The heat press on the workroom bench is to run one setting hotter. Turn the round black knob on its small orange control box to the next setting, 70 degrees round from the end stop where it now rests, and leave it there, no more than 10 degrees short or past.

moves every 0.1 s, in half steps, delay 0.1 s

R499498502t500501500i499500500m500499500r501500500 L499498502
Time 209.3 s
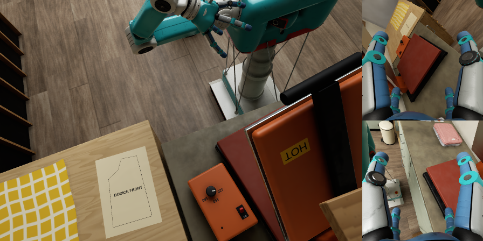C566 R517648384581558491461541417126t500427623i572500623m500572623r428500623e441678408 L628649381418552477479511597126t500573623i573500623m500427623r427500623e698677430

R495500490502504501500t500509500i491500500m500491500r509500500
R489502472503510502500t500512500i488500500m500488500r512500500
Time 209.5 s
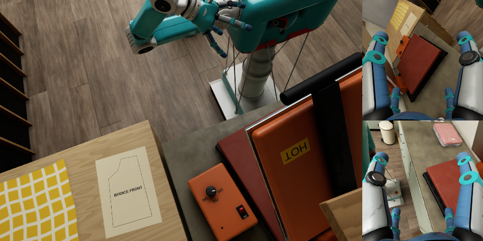C566 R517648383581558490460541418126t500430623i570500624m500570624r430500624e441678408 L628649381418552477479511597126t500573623i573500623m500427623r427500623e698677430

R481508451505518503500t500511500i489500500m500489500r511500500
R476514431506526506500t500508499i490500499m500490499r510500499
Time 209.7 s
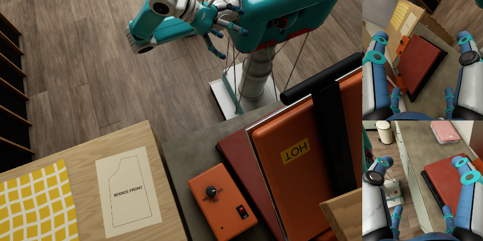C566 R515649378579559487455542421110t500438623i561500624m500561624r439500624e441678408 L628649381418552477479511597126t500573623i573500623m500427623r427500623e698677430

R471518417507532507500t500506500i490500500m500490500r510500500
R468522410509536505500t500505500i489500500m500489500r511500500
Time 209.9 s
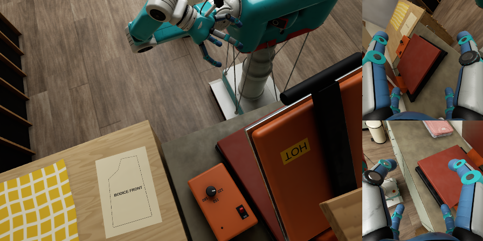C566 R512651368576562480445544429100t500443623i556500623m500556623r444500623e441677409 L628649381418552477479511597126t500573623i573500623m500427623r427500623e698677430

R467528409509536505500t500506500i495500500m500495500r505500500
R465532408509536508500t500507500i496500500m500496500r504500500
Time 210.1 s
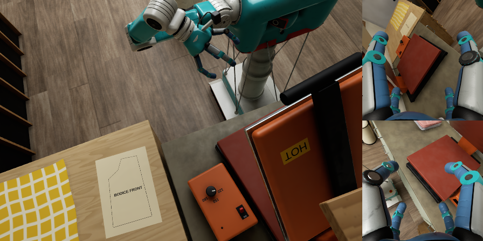C566 R508654358571564472436545438092t500445623i551500623m500551623r449500623e441676409 L628649381418552477479511597126t500573623i573500623m500427623r427500623e698677430

R468534407509536508500t500508500i496500500m500496500r504500500
R468534410509536508500t500500501i492500500m500492500r508500500
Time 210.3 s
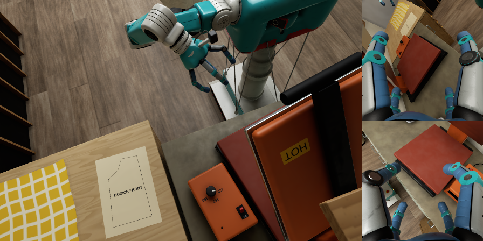C566 R505658348565567465427545449086t500450623i550500623m500550623r450500623e442673410 L628649381418552477479511597126t500573623i573500623m500427623r427500623e698677430

R468538410509538508500t500511499i476500496m500476496r524500496
R470542411507538507500t500502500i499500500m500499500r501500500
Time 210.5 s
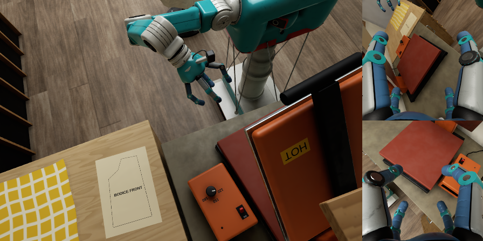C566 R502661340560570461421545458082t500450624i546500623m500546623r454500623e442670410 L628649381418552477479511597126t500573623i573500623m500427623r427500623e698677430

R471544414507536507500i499500500m500499500r501500500
R470546416507536507500i511500501m500511501r489500501
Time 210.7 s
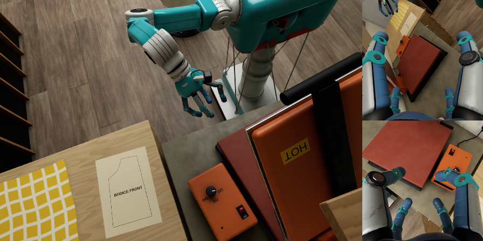C566 R498668328551573455414544474072t500455623i540500623m500540623r460500623e445661411 L628649381418552477479511597126t500573623i573500623m500427623r427500623e698677430

R471550417507534507500e548426490
R473552418507530504500e556440474
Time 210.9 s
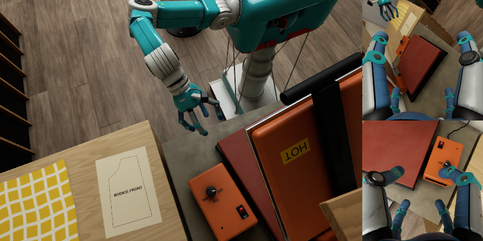C566 R495673318542576451410542487077t500454624i544500623m500544623r456500623e451652411 L628649381418552477479511597126t500573623i573500623m500427623r427500623e698677430

R475558419505524503500e557460460
R478560421502518504500
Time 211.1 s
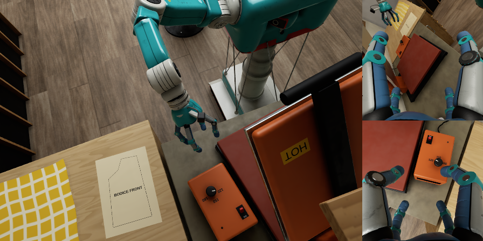C566 R492680309537578450409541497079t500454624i546500623m500546623r454500623e457648406 L628649381418552477479511597126t500573623i573500623m500427623r427500623e698677430

R482562430501512503500
R488558443
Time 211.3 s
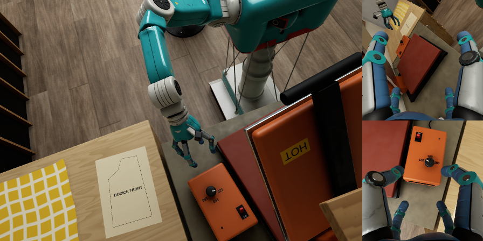C566 R490687301533579449408540501079t500454624i546500623m500546623r454500623e463647400 L628649381418552477479511597126t500573623i573500623m500427623r427500623e698677430

R491548457
R495536471
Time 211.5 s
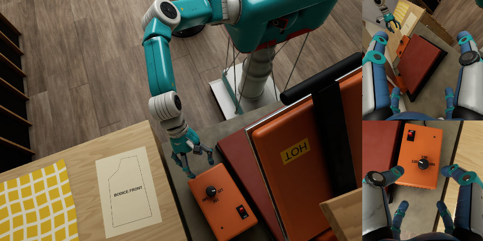C566 R489693295533579449408540502079t500454624i546500623m500546623r454500623e466649396 L628649381418552477479511597126t500573623i573500623m500427623r427500623e698677430

R498520485
hold
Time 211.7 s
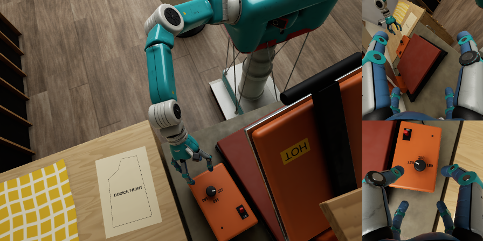C566 R489696293534579448408540502079t500454624i546500623m500546623r454500623e467650394 L628649381418552477479511597126t500573623i573500623m500427623r427500623e698677430

hold
hold
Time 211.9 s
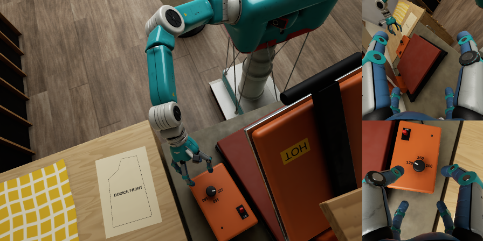C566 R489696293534579448408540502079t500454624i546500623m500546623r454500623e468650394 L628649381418552477479511597126t500573623i573500623m500427623r427500623e698677430

hold
hold
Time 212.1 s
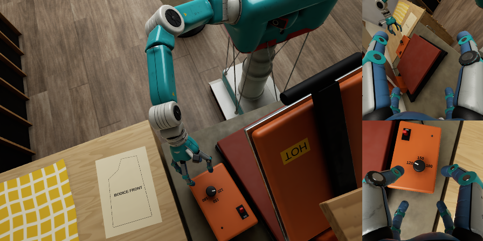C566 R489696293534579448408540502079t500454624i546500623m500546623r454500623e467650394 L628649381418552477479511597126t500573623i573500623m500427623r427500623e698677430

R498494503
hold
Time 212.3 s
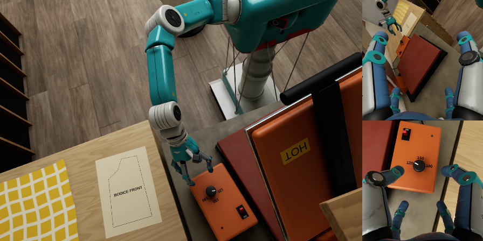C566 R489696293534579448408540502079t500454624i546500623m500546623r454500623e467650394 L628649381418552477479511597126t500573623i573500623m500427623r427500623e698677430

hold
hold
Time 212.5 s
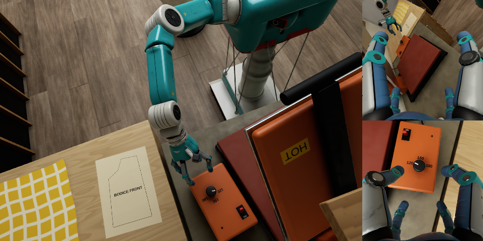C566 R489696293534579448408540502079t500454624i546500623m500546623r454500623e467650394 L628649381418552477479511597126t500573623i573500623m500427623r427500623e698677430

hold
R497496505
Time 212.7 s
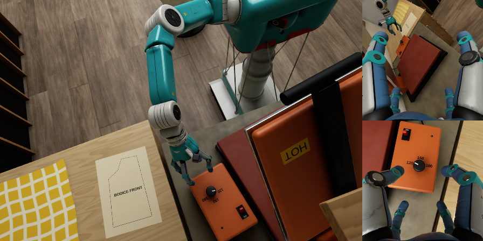C566 R489696293534579448408540502079t500454624i546500623m500546623r454500623e467650394 L628649381418552477479511597126t500573623i573500623m500427623r427500623e698677430

R491490511
R480484518
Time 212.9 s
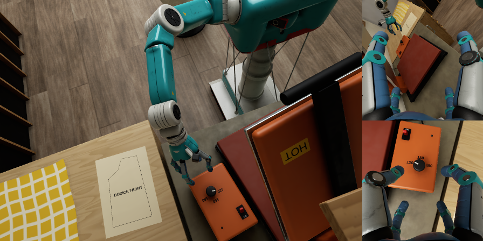C566 R488695294534579448408540502079t500454624i546500623m500546623r454500623e466650395 L628649381418552477479511597126t500573623i573500623m500427623r427500623e698677430

R473480525502502501500
R467478531
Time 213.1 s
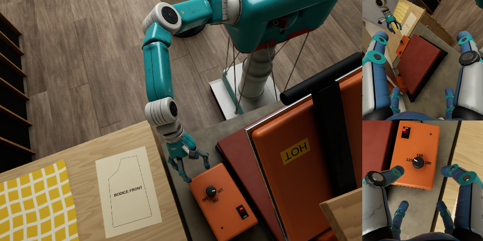C566 R485694297533579448408540502079t500454624i546500623m500546623r454500623e464650397 L628649381418552477479511597126t500573623i573500623m500427623r427500623e698677430

R463478538503502499500e458510533
R458482542503504499500e452520536
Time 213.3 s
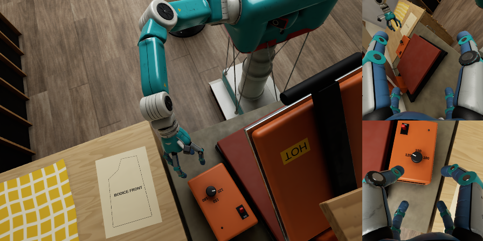C566 R482692299533579449408540503079t500454624i546500623m500546623r454500623e462650399 L628649381418552477479511597126t500573623i573500623m500427623r427500623e698677430

R458488545503504499500
R464494546504502498500
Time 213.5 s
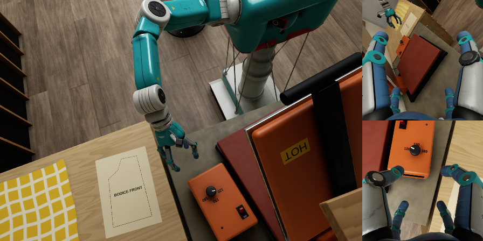C566 R476690305532580449408540505079t500453624i546500623m500546623r454500623e454653405 L628649381418552477480511597126t500573623i573500623m500427623r427500623e698677430

R471500543
R479508539503500499500
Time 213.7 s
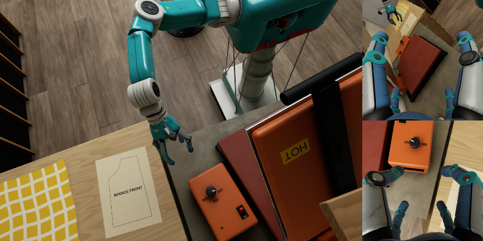C566 R473690310532580449409541506079t500453624i546500623m500546623r454500623e449658409 L628649381418552477480511597126t500573623i573500623m500427623r427500623e698677430

R489514533503500499500
R500516526503498499500e471558508
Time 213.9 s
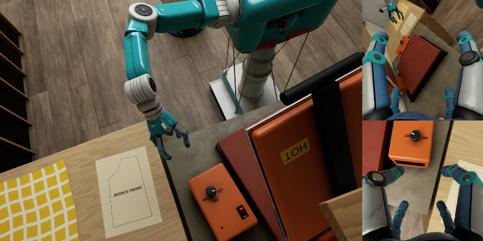C566 R471691314532580450409541506079t500453624i546500623m500546623r454500623e445664411 L628649381418552477480511597126t500573623i573500623m500427623r427500623e698677430

R509516520e477560502
R520514513500496500500e486560489
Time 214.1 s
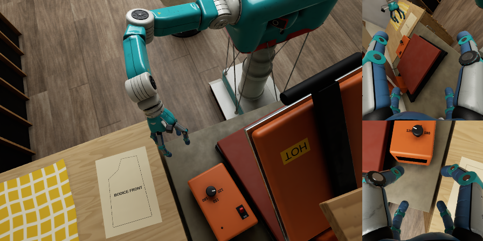C566 R472693316533580450409541506079t500453624i546500623m500546623r454500623e442671411 L628649381418552477479511597126t500573623i573500623m500427623r427500623e698677430

R526512507497496501500e491556488
R529508502e498554480
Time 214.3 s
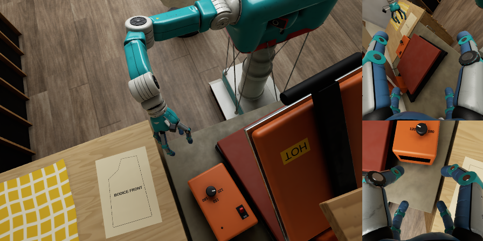C566 R474695316533580450409541504079t500453624i546500623m500546623r454500623e441677409 L628649381418552477479511597126t500573623i573500623m500427623r427500623e698677430

R529504499497498501500e502546482
R527500498496498500500e504536482
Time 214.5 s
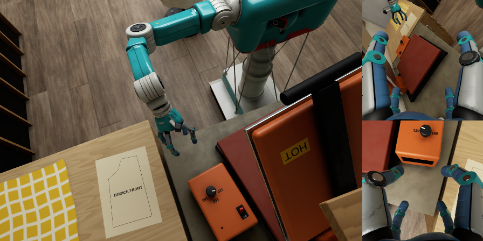C566 R477696316533580450409540504079t500453624i546500623m500546623r454500623e441682407 L628649381418552477479511597126t500573623i573500623m500427623r427500623e698677430

R522498499496498500500e504528486
R516498501497498501500e504518490
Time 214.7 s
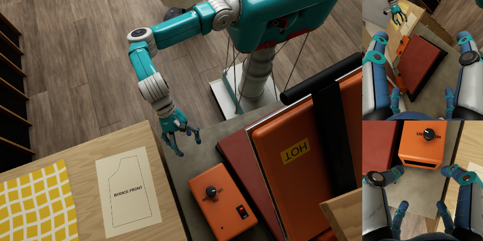C566 R480696316534579449409540502079t500453624i546500623m500546623r454500623e442685405 L628649381418552477479511597126t500573623i573500623m500427623r427500623e698677430

R507496500e504510490
Re501506498
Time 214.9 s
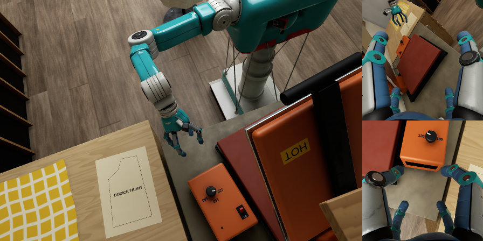C566 R481696316534579448408540502079t500453624i546500623m500546623r454500623e442687405 L628649381418552477479511597126t500573623i573500623m500427623r427500623e698677430

hold
R499500502
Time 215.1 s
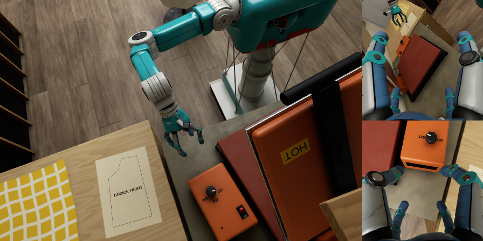C566 R481696316534579448408540502079t500453624i546500623m500546623r454500623e442687405 L628649381418552477479511597126t500573623i573500623m500427623r427500623e698677430

hold
R505498496
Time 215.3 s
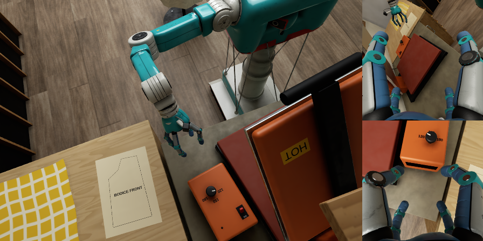C566 R481696316534579448408540502079t500453624i546500623m500546623r454500623e442686404 L628649381418552477479511597126t500573623i573500623m500427623r427500623e698677430

R515498476502500501500
R522496457505500503500
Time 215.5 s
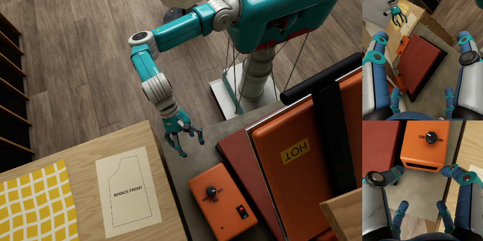C566 R482696314533579449408540502079t500453624i546500623m500546623r454500623e443685402 L628649381418552477479511597126t500573623i573500623m500427623r427500623e698677430

R527496444505500503500
R531498442505498503500
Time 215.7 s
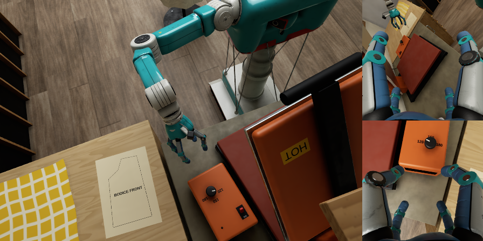C566 R485696308532581451408539503079t500453624i546500623m500546623r454500623e448685395 L628649381418552477479511597126t500573623i573500623m500427623r427500623e698677430

R535498439505498503500
R537500436504500505500
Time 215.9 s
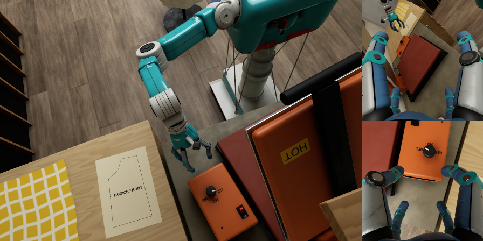C566 R488696301532582453407538503079t500453624i546500623m500546623r454500623e454687387 L628649381418552477479511597126t500573623i573500623m500427623r427500623e698677430

R534502441504500505500
R525502456504500505500
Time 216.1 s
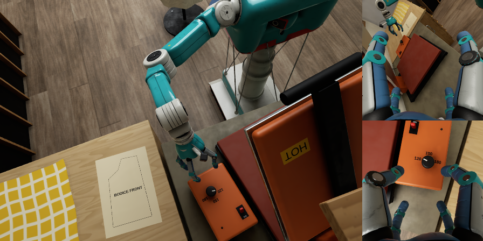C566 R491697295531583454407537504079t500453624i546500623m500546623r454500623e458687383 L628649381418552477479511597126t500573623i573500623m500427623r427500623e698677430

R514500473
hold
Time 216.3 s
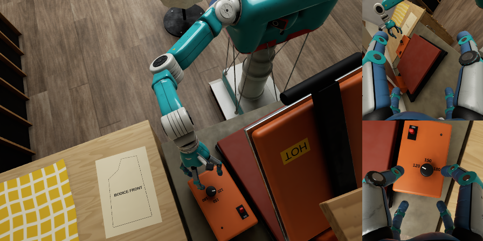C566 R494698291530585456406535504079t500453624i546500623m500546623r454500623e465686377 L628649381418552477479511597126t500573623i573500623m500427623r427500623e698677430

R500496500500500500500
hold
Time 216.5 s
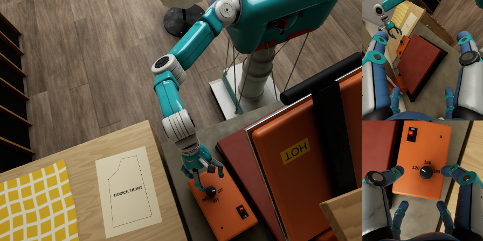C566 R494698290530585456406535504079t500453624i546500623m500546623r454500623e466686376 L628649381418552477479511597126t500573623i573500623m500427623r427500623e698677430

hold
R502502492502500501500t500507500i492500500m500492500r508500500
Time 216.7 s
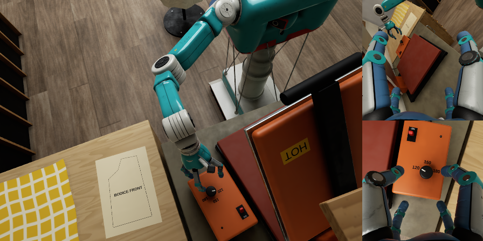C566 R494698290530585456406535504079t500453624i546500623m500546623r454500623e466686376 L628649381418552477479511597126t500573623i573500623m500427623r427500623e698677430

R505508480505500503500t500512500i488500500m500488500r512500500
R510516473510500506500t500512500i488500500m500488500r512500500
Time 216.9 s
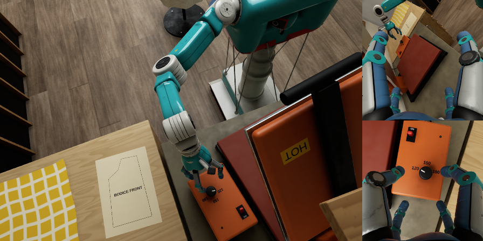C566 R494699288529586458406534505069t500459624i541500623m500541623r459500623e469686374 L628649381418552477479511597126t500573623i573500623m500427623r427500623e698677430

R511522471512498507500t500502499i497500500m500497500r503500500
R510526473512498507500t500507498i490500498m500490498r510500498
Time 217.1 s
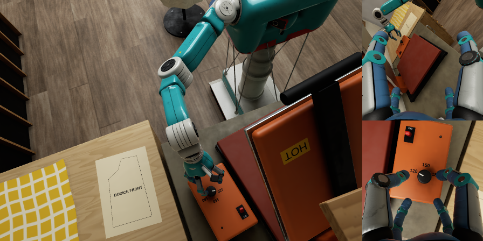C566 R495701286527588461405532506058t500464624i536500623m500536623r464500623e472685372 L628649381418552477479511597126t500573623i573500623m500427623r427500623e698677430

R508530479512500507500t500502500i499500500m500499500r501500500
R506530487510500506500t500508499i491500498m500491498r509500498
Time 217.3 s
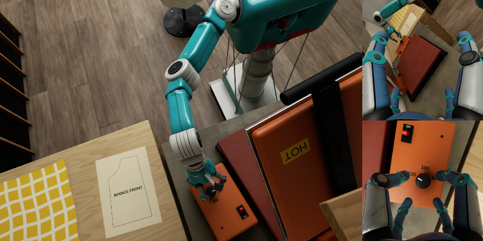C566 R496706282525591467405529507052t500467622i532500622m500532622r468500622e481683367 L628649381418552477479511597126t500573623i573500623m500427623r427500623e698677430

R504528493509500505500t500501501i499500501m500500501r500500501
R502526497505500503500t500504499i494500499m500494499r506500499
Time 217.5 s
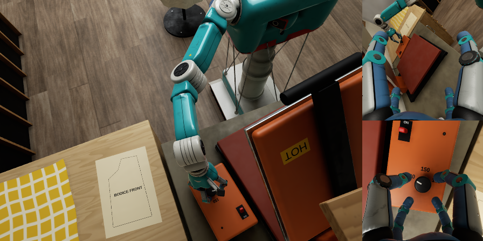C566 R497708281524592469404527508049t500469623i531500622m500531622r469500622e483682367 L628649381418552477479511597126t500573623i573500623m500427623r427500623e698677430

R502522497503500502500t500502500i499500501m500499501r501500501
R501516498t500510501i491500501m500491501r509500501
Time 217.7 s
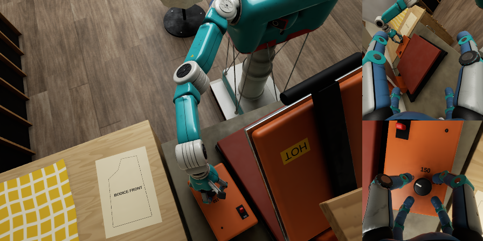C566 R497712281523593472404526508045t500471622i528500622m500529622r471500622e486683365 L628649381418552477479511597126t500573623i573500623m500427623r427500623e698677430

R501508498t500510501i490500501m500490501r510500501
Rt500511500i489500500m500489500r511500500
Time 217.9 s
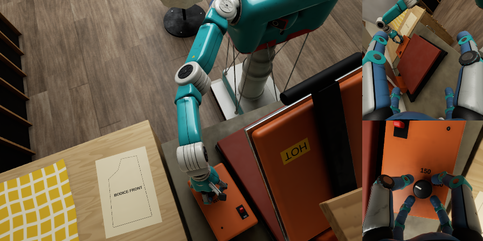C566 R497714280523593472404526508035t500477624i524500623m500525623r475500623e487683365 L628649381418552477479511597126t500573623i573500623m500427623r427500623e698677430

R499498502t500505498i493500497m500493497r507500497
Rt500507496i489500494m500487494r513500494
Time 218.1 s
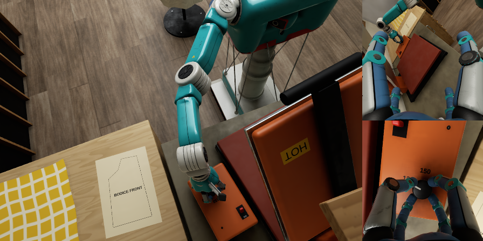C566 R497714281522593472404526509028t500481623i519500623m500522624r477500624e487683365 L628649381418552477479511597126t500573623i573500623m500427623r427500623e698677430

Rt500509494i486500492m500483491r518500491
Rt500506497i491500496m500487494r514500494
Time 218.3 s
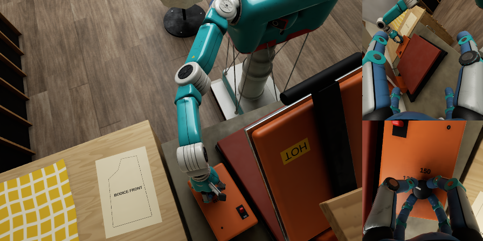C566 R497714281522593472404526509026t500482621i516500620m500521623r478500623e486683365 L628649381418552477479511597126t500573623i573500623m500427623r427500623e698677430

Rt500506497m500485493r516500493
R502498501500502500500i491500496
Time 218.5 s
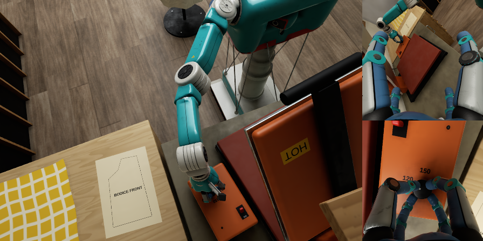C566 R497714281523593472404526509022t500485620i516500621m500521622r478500623e486683365 L628649381418552477479511597126t500573623i573500623m500427623r427500623e698677430

R502498501500514500500i490500495
R503498502500530500500
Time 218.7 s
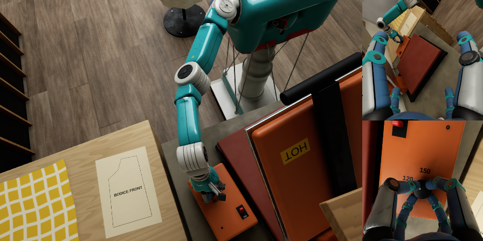C566 R497714281521593471404526513022t500485620i516500621m500521622r478500623e486684366 L628649381418552477479511597126t500573623i573500623m500427623r427500623e698677430

R503500502499548502500
R503498502497562501500
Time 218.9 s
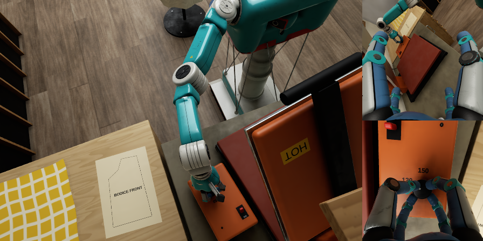C566 R497714281516593468408525528022t500485620i516500621m500521622r478500623e483686366 L628649381418552477479511597126t500573623i573500623m500427623r427500623e698677430

R503498502498568499500
R503498502498570499500
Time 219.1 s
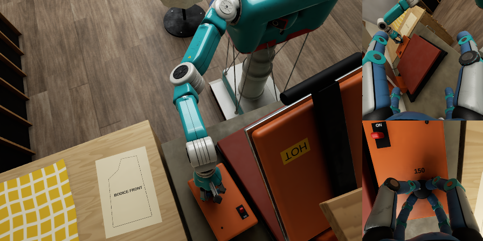C566 R497714281507593464417526550022t500485620i516500620m500520622r478500623e481687367 L628649381418552477479511597126t500573623i573500623m500427623r427500623e698677430

R504498500498570499500
R503498499500568500500e530506490
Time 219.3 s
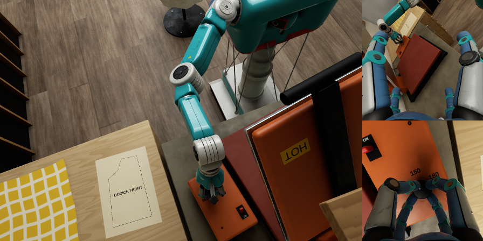C566 R497714281498593464434526570022t500485620i516500621m500520622r478500623e482687367 L628649381418552477479511597126t500573623i573500623m500427623r427500623e698677430

R503498499500564500500
R503496499498558499500
